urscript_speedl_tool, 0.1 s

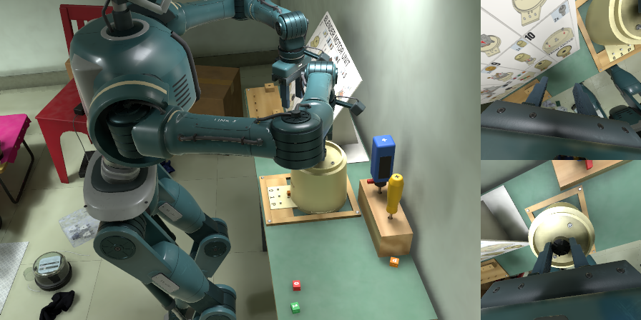R 137 785 985, 1 100 1, -5 1 -100, 33. L 87 754 1177, 1 100 0, -66 0 -75, 50. Base. Camera 1734, -4 63 77, 100 7 0

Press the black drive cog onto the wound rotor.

speedl(in_tool([0.000, 0.000, -0.031, 0.00, 0.00, 0.00]), a=5) # right
rq_move(255) # right
speedl(in_tool([0.000, 0.000, 0.000, 0.00, 0.00, 0.00]), a=5) # left
rq_move(139) # left
set_base([0.000, 0.000, 0.00])
